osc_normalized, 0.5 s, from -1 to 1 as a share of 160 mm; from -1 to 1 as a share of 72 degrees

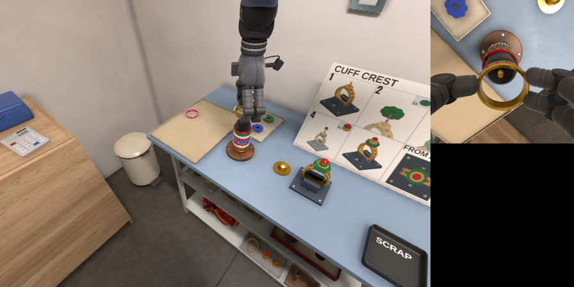R 630 72 175, 0 0 -100, -92 -40 0, 49, tips 0 -37 162, 15 33 161, -15 35 162. Camera 134 21 532, 68 20 -71, 28 -96 0

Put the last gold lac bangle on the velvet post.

[0.024, -0.001, -0.227, 0.000, 0.000, 0.000, 0.56, 0.000, 0.000, 0.000, 0.000, 0.000, 0.000, 0.000, 0.000, 0.000]
